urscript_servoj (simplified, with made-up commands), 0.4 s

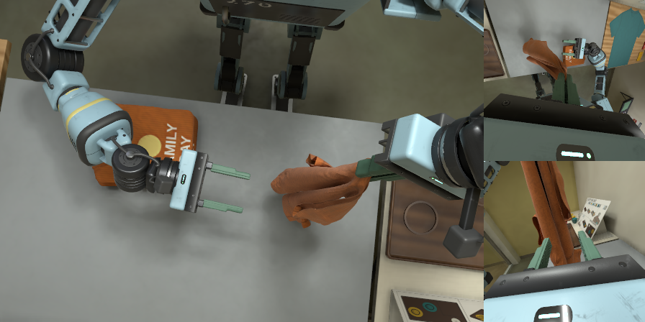R joints 60 39 -48 107 -56 38 -60, 467 -21 1111, 9 100 -3, 100 -9 -1, 53. L joints 143 31 -76 73 -53 104 48, 436 133 1430, 8 -43 -90, -23 -88 41, 2. Torso joints 483. Base. Camera 509 -16 2002, -11 -1 -99, -12 99 0
right: servoj([1.0475, 0.6744, -0.8443, 1.8634, -0.9814, 0.6690, -1.0431])
right: rq_move(133)
left: servoj([2.4964, 0.5418, -1.3292, 1.2711, -0.9196, 1.8193, 0.8375])
left: rq_move(249)
set_torso([0.483])
set_base([0.000, 0.000, 0.0000])

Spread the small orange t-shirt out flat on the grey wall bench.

right: servoj([1.0283, 0.5511, -0.8312, 1.7863, -0.9793, 0.6510, -1.1273])
right: rq_move(157)
left: servoj([2.4964, 0.5422, -1.3287, 1.2711, -0.9196, 1.8192, 0.8359])
left: rq_move(255)
